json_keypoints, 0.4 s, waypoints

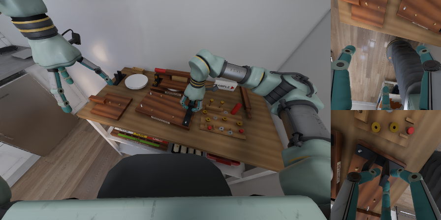R 483 -139 122, 4 -2 -100, -90 43 -5, 26, tips 0 -23 147, 17 10 146, -18 11 146. L 385 260 324, 0 0 -100, 44 -90 0, 142, tips 0 82 147, 71 -41 147, -71 -41 147. Base. Camera 103 0 553, 64 -1 -77, -1 -100 0
{"right": {"points": [477.7, -137.3, 242.3, 503.8, -149.3, 123.5, 462.2, -129.3, 121.3], "thumb": [0.0, -22.5, 146.7], "index": [16.9, 10.4, 146.1], "middle": [-17.7, 11.0, 146.1]}, "left": {"points": [385.3, 260.4, 444.1, 420.6, 187.0, 324.4, 349.4, 332.6, 323.9], "thumb": [0.0, 82.0, 146.6], "index": [71.1, -41.0, 146.5], "middle": [-71.1, -41.0, 146.5]}, "base": [0.0, 0.0, 0.000]}

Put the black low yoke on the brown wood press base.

{"right": {"points": [478.2, -137.9, 259.0, 504.7, -150.2, 140.2, 462.1, -129.7, 138.0], "thumb": [0.0, -21.5, 146.1], "index": [19.2, 11.3, 146.9], "middle": [-18.8, 11.2, 146.4]}, "left": {"points": [388.4, 296.2, 425.2, 428.3, 236.4, 305.1, 347.8, 355.9, 305.3], "thumb": [0.0, 69.7, 146.7], "index": [59.8, -34.6, 146.7], "middle": [-59.8, -34.6, 146.7]}}
